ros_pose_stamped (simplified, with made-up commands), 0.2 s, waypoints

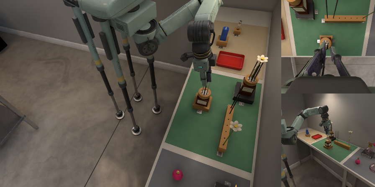R 613 -49 198, 21 7 -98, 33 -94 0, 14. Base. Camera 830 -571 868, -47 36 -81, 73 68 -12
pose: {position: {x: 0.6130, y: -0.0489, z: 0.1980}, orientation: {x: -0.980, y: -0.167, z: -0.108, w: 0.018}}
gripper: {position: 0.0140}
base: {forward: 0.0000, left: 0.0000, turn_left: 0.000}

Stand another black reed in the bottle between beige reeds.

pose: {position: {x: 0.6131, y: -0.0490, z: 0.1981}, orientation: {x: -0.980, y: -0.167, z: -0.108, w: 0.018}}
base: {forward: -0.0001, left: -0.0001, turn_left: 0.000}
